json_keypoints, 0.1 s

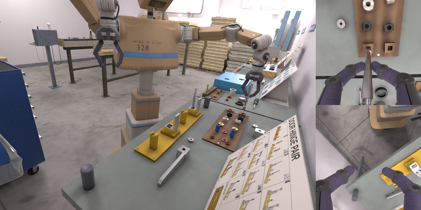R 357 -290 1147, 0 0 -100, 12 99 0, 50, tips 0 -34 146, 0 33 147. L 447 517 978, 1 0 -100, -82 -57 -1, 7, tips 0 11 145, 0 -12 146. Base. Camera 1127 -373 1311, -83 36 -42, 36 93 8
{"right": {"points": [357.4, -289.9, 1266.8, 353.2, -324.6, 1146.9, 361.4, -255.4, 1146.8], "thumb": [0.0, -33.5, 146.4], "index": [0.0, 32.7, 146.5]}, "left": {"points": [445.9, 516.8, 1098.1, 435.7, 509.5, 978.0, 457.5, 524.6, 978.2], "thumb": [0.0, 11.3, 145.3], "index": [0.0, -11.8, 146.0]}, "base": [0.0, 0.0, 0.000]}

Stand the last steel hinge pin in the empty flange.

{"right": {"points": [357.3, -290.0, 1266.8, 353.2, -324.7, 1146.8, 361.3, -255.5, 1146.8], "thumb": [0.0, -34.1, 145.6], "index": [0.0, 32.6, 146.7]}, "left": {"points": [444.9, 491.1, 1106.0, 436.4, 484.3, 986.1, 453.9, 494.0, 986.0], "thumb": [0.0, 1.0, 140.6], "index": [0.0, 4.1, 138.4]}, "base": [-0.2, -0.1, 0.001]}
